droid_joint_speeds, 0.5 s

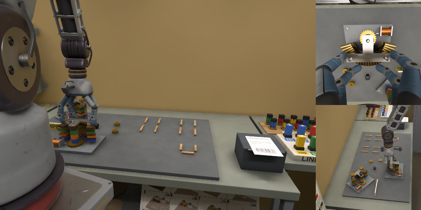R joints -29 37 117 3 29 -79, 643 231 99, -7 -1 -100, -26 97 1, 98, tips 18 -57 146, 18 57 146, -18 26 145, -18 -26 145. Torso joints 498. Base. Camera 84 -312 388, 87 38 -31, 40 -92 1

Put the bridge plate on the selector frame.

[0.00, -0.01, 0.00, 0.00, 0.01, 0.00, 0.18, 0.000, -0.055, 0.000, 0.000, 0.078, 0.006, 0.000, 0.012, 0.001, 0.000, -0.012, 0.002, 0.000, 0.000, 0.000, 0.000]
